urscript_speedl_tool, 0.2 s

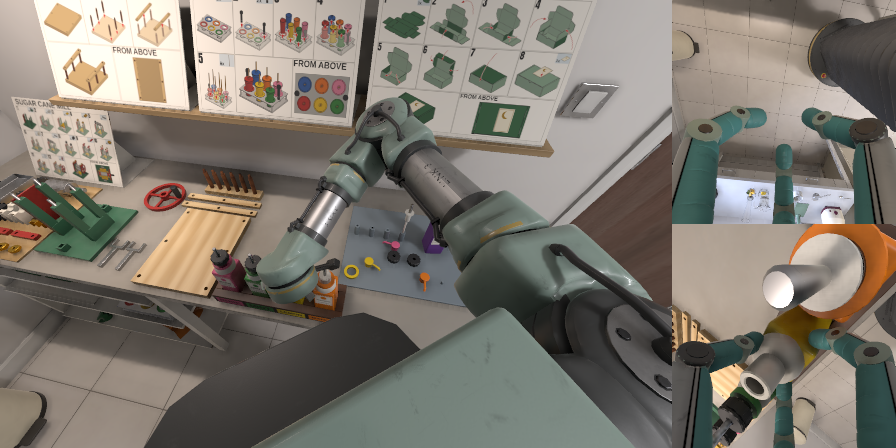R -104 555 290, -13 90 42, -24 39 -89, 53, tips 0 -29 145, 30 18 146, -34 20 146. L -487 110 -38, 0 100 0, 88 0 47, 40, tips 0 28 146, 24 -14 146, -24 -14 146. Head -25 50. Camera 693, 0 77 64, 100 0 0

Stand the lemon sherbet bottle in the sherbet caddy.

speedl(in_tool([0.005, 0.006, 0.019, 0.00, 0.00, 0.00]), a=5) # right
rq_move(186) # right
set_thumb([0.000, 0.000, 0.000]) # right
set_index([0.005, 0.007, -0.001]) # right
set_middle([0.000, 0.000, 0.000]) # right
speedl(in_tool([0.000, 0.000, 0.000, 0.00, 0.00, 0.00]), a=5) # left
rq_move(183) # left
set_thumb([0.000, 0.000, 0.000]) # left
set_index([0.000, 0.000, 0.000]) # left
set_middle([0.000, 0.000, 0.000]) # left
set_head([0.00, 0.00])
